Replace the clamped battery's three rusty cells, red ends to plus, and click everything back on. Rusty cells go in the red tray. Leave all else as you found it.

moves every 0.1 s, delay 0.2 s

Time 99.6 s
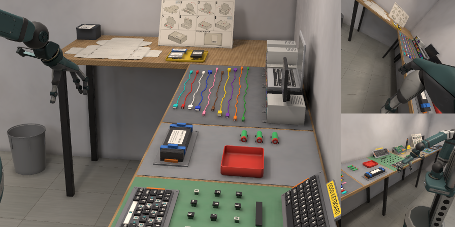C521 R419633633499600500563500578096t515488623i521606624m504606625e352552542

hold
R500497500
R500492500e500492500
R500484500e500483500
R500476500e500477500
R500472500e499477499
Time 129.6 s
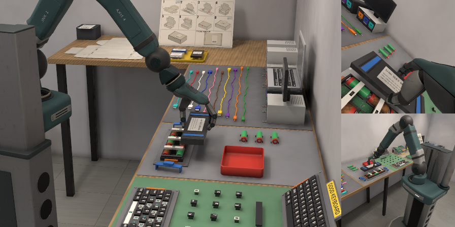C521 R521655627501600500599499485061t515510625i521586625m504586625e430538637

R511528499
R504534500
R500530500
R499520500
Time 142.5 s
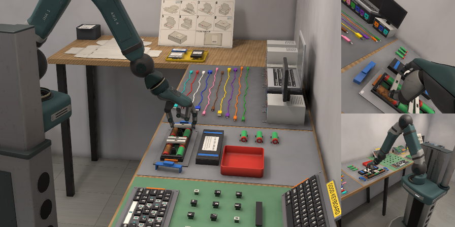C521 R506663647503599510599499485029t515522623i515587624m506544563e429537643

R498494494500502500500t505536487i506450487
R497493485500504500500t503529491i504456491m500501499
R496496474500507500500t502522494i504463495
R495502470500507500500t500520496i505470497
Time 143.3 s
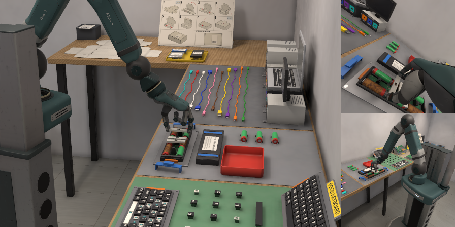C521 R504664635504599510597499474034t515514625i514581625m506546562e428537639

Rt501520497i502481498
Rt501519497
Ri502481498
R500501500500500500500
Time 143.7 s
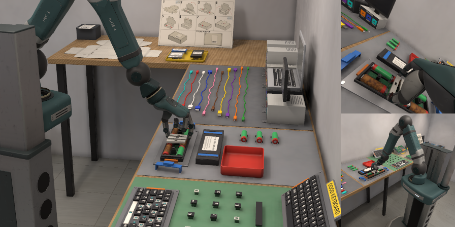C521 R504667634504599510597499474034t515515624i515582625m506546562e431538639

Rt501517497i501484498m500499500
Rt500508500i500494501m500499502
Rt501495502i500507502m500499505
Rt500480501i500520499m500498508
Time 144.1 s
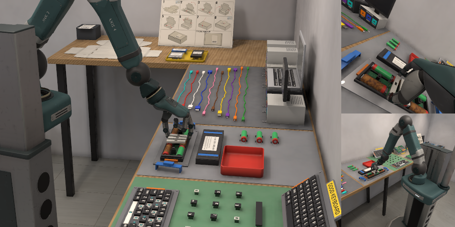C521 R504667634504599510597499474034t515515624i515583626m506545563e431538639

Rt500476499m500500506
Rt500480497i500514497m500500506
Rt500489497i500507498m500500505
hold
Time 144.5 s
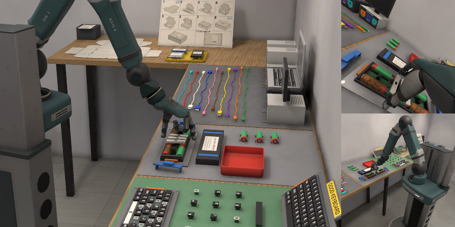C521 R504667634504599510597499474064t515493625i515602625m506544571e431538639

hold
hold
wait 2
R500495500t500508502i500492502
R499490501t500516501i500483500
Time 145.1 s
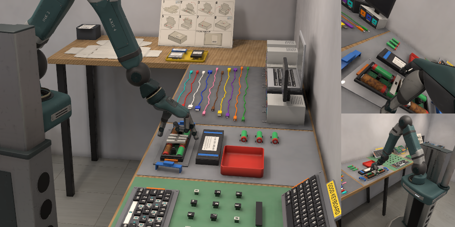C521 R504667634504599510597499474071t515488623i515605624m506543574e431538639

R497486505499498499500t500516499i500484498
R494485510498496499500t500511496i500488493
R491489515498494499500t500509490i501488483
R489496517497493499500t501511484i501489485
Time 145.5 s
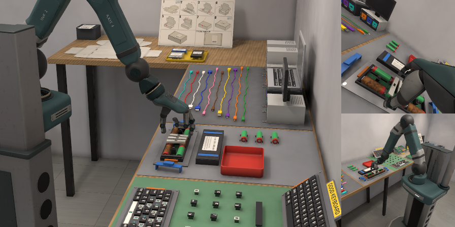C521 R503662636504600509597498477045t515505623i515587622m506543574e426535640

R492502514498494499500t501510486i501490490
R496505508t501511491i501491497
R499505503500499500500t501510497i502488500
R500503501t501511499i501489500
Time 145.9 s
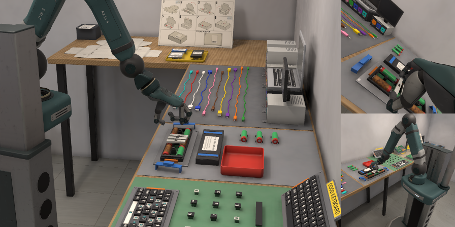C521 R500662641505600507599496484027t516517608i516574608m506543574e424534642

R500503501t501509499i501495500
R500504501i500497500
R500505500t500504500
R500506500t499495500i500497499
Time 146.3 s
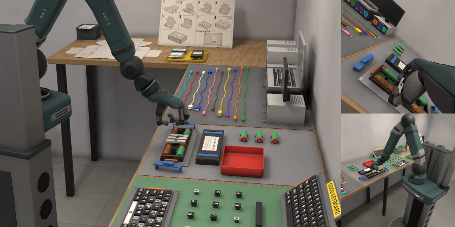C521 R500663642505600507599496484010t517528606i518564608m506543574e426535642

R500508500t500498499i501495498m500500498
R500509500t500500499i500499500m500501500
R500510500t501504499i501497499m500500499
R500512500t500503501i499502501m500500501
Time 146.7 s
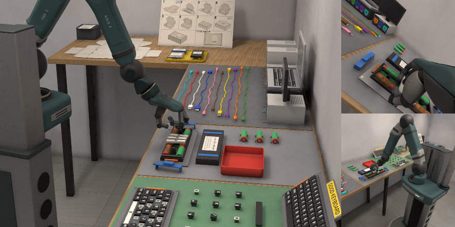C521 R500666642505600507599496484011t517527606i518561607m506543573e428536641

R500513500t500501500i500499499
R500512500t500501501i499502501
R500511500
R500511500
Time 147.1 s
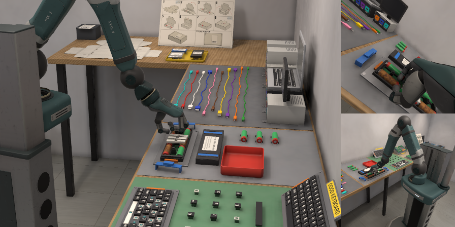C521 R500671642505600507599496484007t517530606i518561607m506543574e433539641

R499510500
R499512500
hold
R500511500
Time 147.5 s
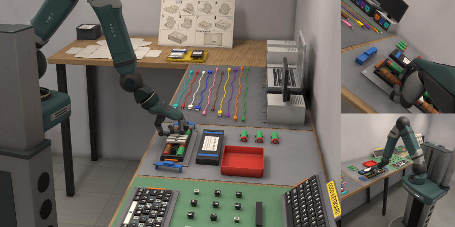C521 R500673642507600506599494485006t518532605i518562607m506543574e435541641

hold
Rt500499502
Rt500504502i500501501
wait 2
Rt500501500i500497499
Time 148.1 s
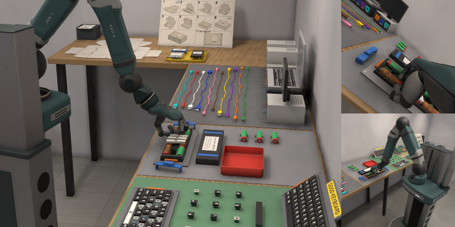C521 R500673641508600506599494485005t518533605i518563607m506543574e435541641

Rt501510496i502488495m500500497
Rt502518491i504481489
Rt502521489i504479487m500500497
Rm500500497
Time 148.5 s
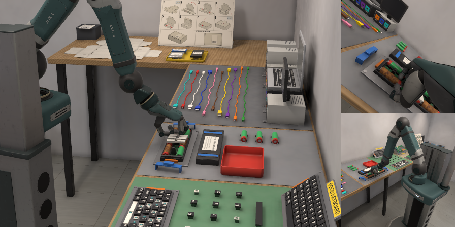C521 R500673641508600506599493485005t518533605i518562607m506544572e435541641

R500510500t503521489m500500497
Rm500500497
hold
Rm500500497
R500509501
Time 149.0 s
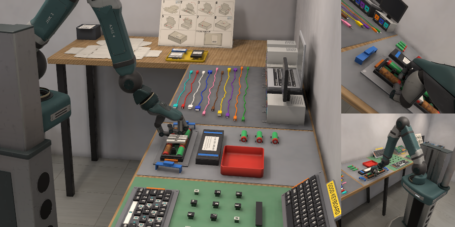C521 R500673641508599506599493484005t518533605i519562607m506544568e435541641

R500506501
R500502501m500500497
R500499501
R500495501
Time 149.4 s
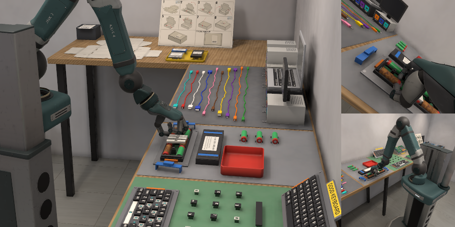C521 R500673641507600506599494484004t518533605i519562608m506544566e435541641

R500491501t502521487m500501499
R500489501
R500492501t502523485i504478485
hold
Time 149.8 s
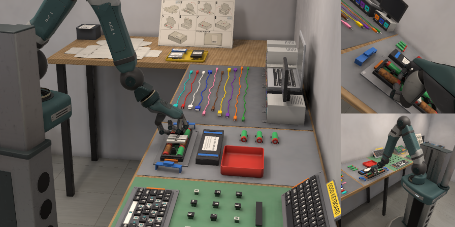C521 R500671641505600507599496484004t518534606i519562608m506544563e433539641

hold
R500500500
Rt502518489i504483490
R500501500t500507496i501494497
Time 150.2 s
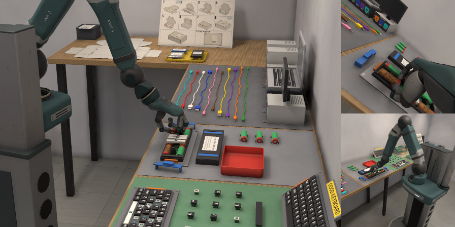C521 R500669642505600507599496484004t518534607i518562608m506545563e431538641

R501502501t500499500i500501500
R502504505501500500500t500497500i500503500
R502505508t500496500i499504500
R501508506501500500500i500503500m500500502
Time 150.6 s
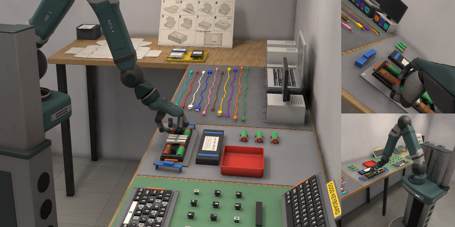C521 R500670642505600507599496484006t518533607i518562608m506545563e432539641

R501510503m500499506
R500508501m500498507
Rm500499507
hold
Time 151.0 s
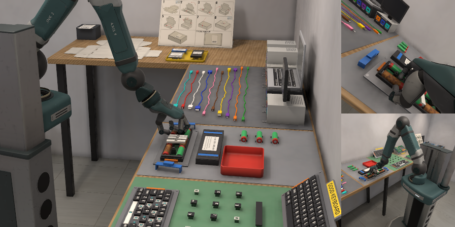C521 R500672644506600508599496484009t518530607i518564607m506544567e434540642

hold
Rt499505500i500496501m500501503
hold
Ri500496501
Rt500498500i500500499m500500501
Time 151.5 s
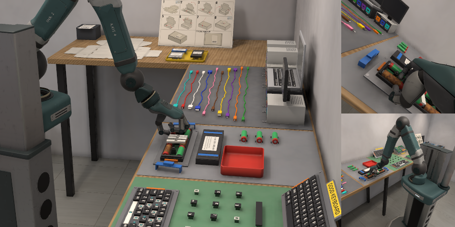C521 R500672644507599508599495484008t518530607i518563607m506543572e435540642

Rt501507496i502492495m500500499
Rt502515491i503484490m500500497
Rt503522487i505480487
Rt502521488i503480487m500500497
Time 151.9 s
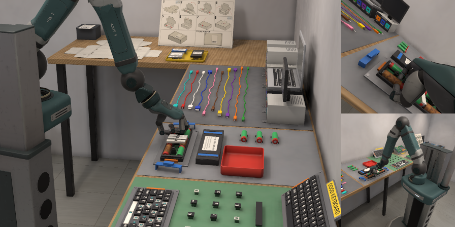C521 R500673644506600508599496484005t518532606i518561607m506544574e435540642

Rt502522487i502479486m500500497
R501501500m500500497
R501500500m500500497
R501498500
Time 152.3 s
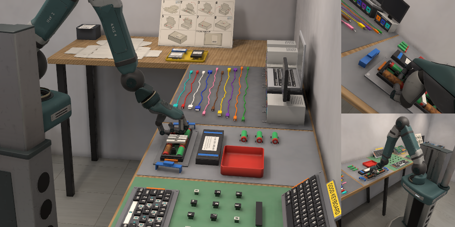C521 R500673644506600508599496484004t518534605i519561607m506544570e435540642

R501494500m500500497
R501488500
R501480499
R500472499m500500497
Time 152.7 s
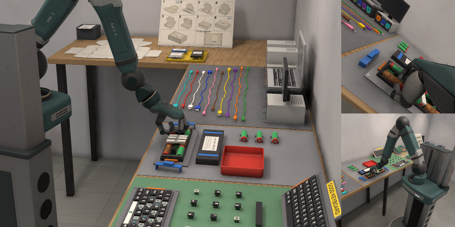C521 R500671644505600508599496485003t517534606i518561608m506544566e433539642

R503466496500501500500
R509464491500502500500
R519471483500504500500
R530483474500506499500
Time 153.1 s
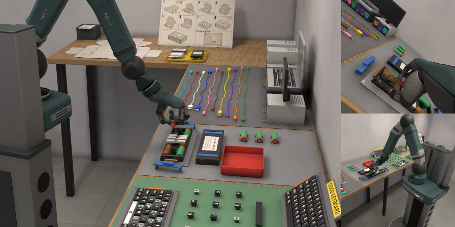C521 R501660643505600508599496484003t518534606i518561608m506544563e422533642

R537494467500507499500
R540498463500507498500
R540499462499506498500
R540499463499506498500
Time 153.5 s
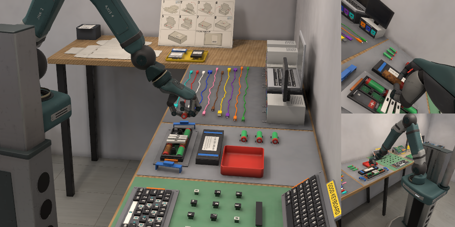C521 R514653632507599508597495476003t518534606i518561608m506544563e427536638

R540499463499506498500
R540499462500506498500
R540499462499505498500
R539499463499505498500
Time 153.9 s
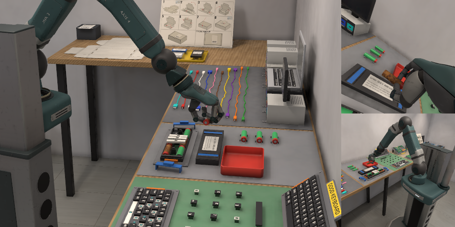C521 R528653620509599507595493469003t518534606i518561608m506544563e434540634

R535504467499504498500
R528512474499503498500
R518518482
R508518491500501499500
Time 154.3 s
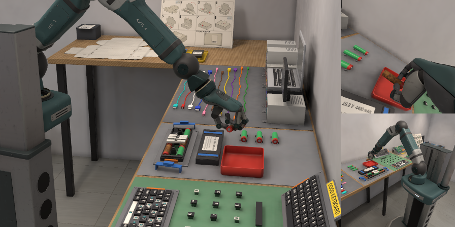C521 R544653605511599506592492462003t518534606i518561608m506544563e444549628

R502512497
R500505500
hold
hold
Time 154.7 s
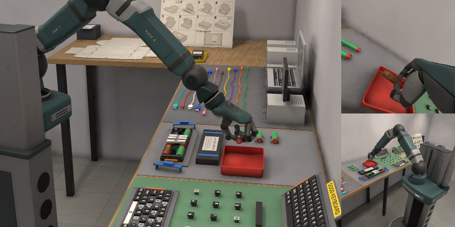C521 R549660600512599505591491461003t518534606i518561608m506544563e449555625

hold
R500505500
R500511500
R500517500
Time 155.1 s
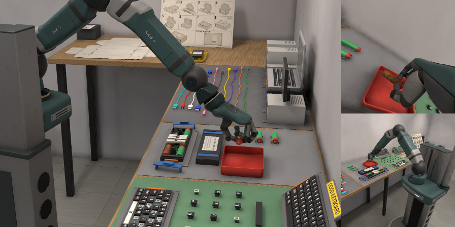C521 R549661600513599505591490461003t518534606i518561608m506544563e450556625

R500519500
R499521500
R500521500
R500518500
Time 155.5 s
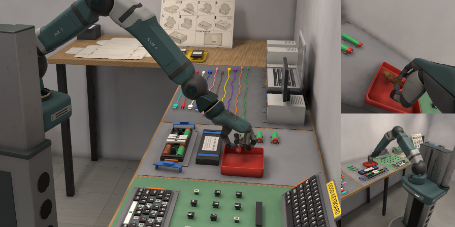C521 R549667600512599505591490461003t518534606i518561608m506544563e452558625

R500514500
R499508500
Rt502521487i505479484m500501500
hold
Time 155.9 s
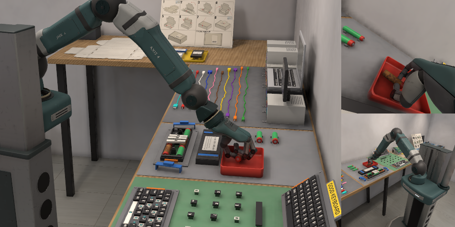C521 R549674600513599505591490461003t519534606i518561608m506544563e455563624

hold
Rt501516491i504483489
R500499500t500506497i501494497
Rt500499500i500501500
R500498500t500497500i500503500
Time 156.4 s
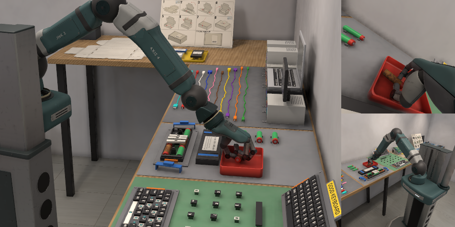C521 R549674601513599505591490461004t519534606i518561608m506545563e455563624

R500494499t500495500i500505500
R500488500
R500476501m500499501
R501466505500499500500t499499500m500499505
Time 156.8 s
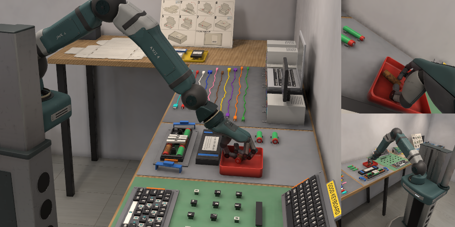C521 R549672600513599505591490461009t519530606i518564608m506545563e454561624

R503463515500497501500m500498507
R506468528501495502500m500499507
R509481541501493503500m500500506
R510492548501492503500m500501504
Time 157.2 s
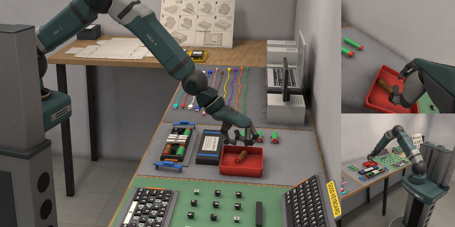C521 R550660605512599505593491463011t518528606i518566608m506543568e449554628

R510498552501492504500m500501503
R511500553501492504500
R511501553501492504500
R510504549501492503500
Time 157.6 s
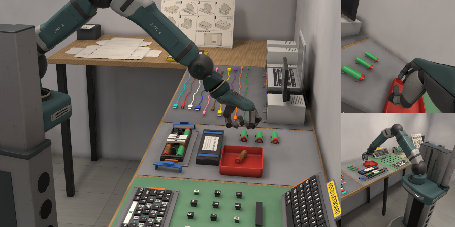C521 R554656624506600508596496474011t518528606i518566608m506544573e451555635

R507513538501494502500
R504522526501496501500
R502523514
R501516505500499500500
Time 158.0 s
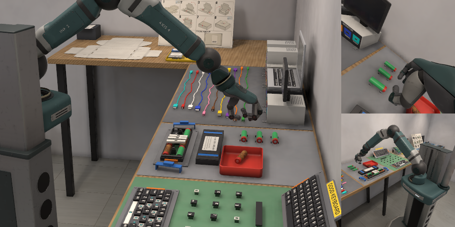C521 R557658640502600509598500483012t518528606i518566608m506544574e454557640

R500508501
hold
hold
hold
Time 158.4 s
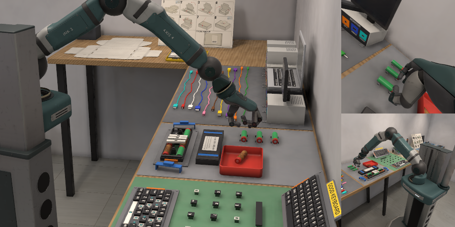C521 R557665643501600509599501484012t518528606i518566608m506544574e457561642

hold
R500506501
R500513501
R500518501
R500518501
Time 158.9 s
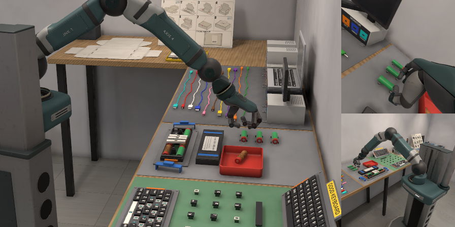C521 R557668643501600509599501484012t518528606i518566608m506544574e458562642

R500517500
R500514500500501500500
R500508500
hold
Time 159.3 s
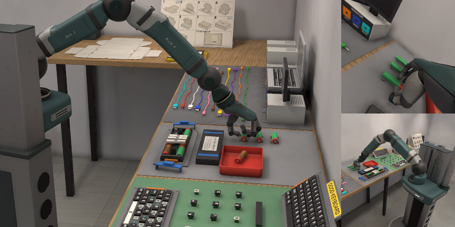C521 R557674644501600509599501484012t518528606i518566608m506544574e460565642

R500500500500500500500
hold
Rt500505500i500495500
hold
Ri500495500
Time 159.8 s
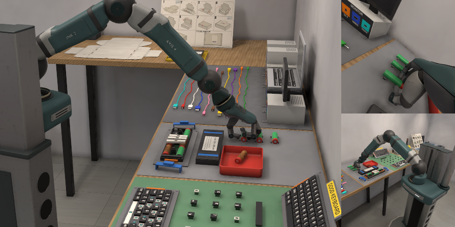C521 R557676644501600510599501484011t518528606i518566608m506544574e460567642

Ri500495500
Rt500504497i501493496m500500499
Rt501511494i503487492m500500497
Rt502519489i504482487
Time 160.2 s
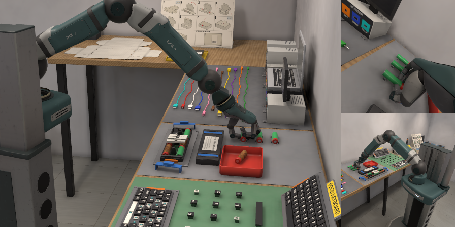C521 R557675644501600510599501484005t517532606i518561609m506544574e460567642

Rt502515492i503486491m500500497
Rt501512495i502487494m500500497
Rt501509496i501489495m500500497
Rm500500497
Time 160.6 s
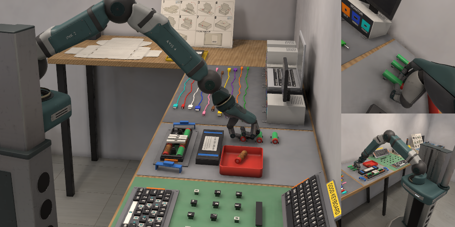C521 R557676643501600510599501484004t518533605i519560607m506544570e460567642

Rm500500497
hold
R500499500m500500497
R500494500
R500488500
